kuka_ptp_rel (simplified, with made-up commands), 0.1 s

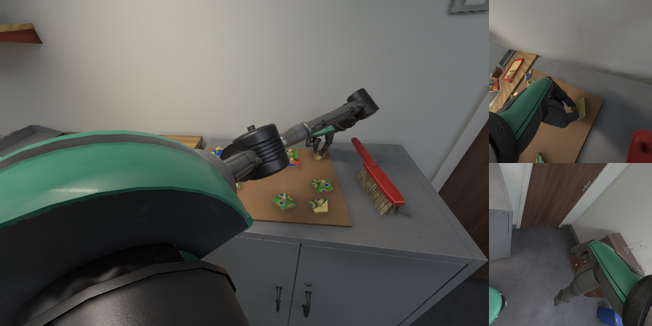R joints 108 96 -58 138 -82 94 -138, 320 -301 1205, 0 0 -100, 100 0 0, 96, tips 15 -12 123, 21 106 124, 4 106 125, -13 107 122, -28 104 102. L joints 69 35 -46 46 19 -106 103, 579 492 933, 0 0 -100, 31 -95 0, 3, tips 15 -31 125, 16 -53 126, 7 -44 71, -9 -40 63, -21 -40 56. Torso joints 286. Base. Head 60 35. Camera 80 76 1356, 36 71 -60, 86 -50 -7

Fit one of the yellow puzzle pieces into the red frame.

L: PTP_REL {A1 0.15, A2 0.28, A3 0.12, A4 0.58, A5 0.02, A6 -0.54, A7 -0.17}
L: GRIP(0.3)
L: SET_middle({middle_x 0.0, middle_y 0.0, middle_z -1.6})
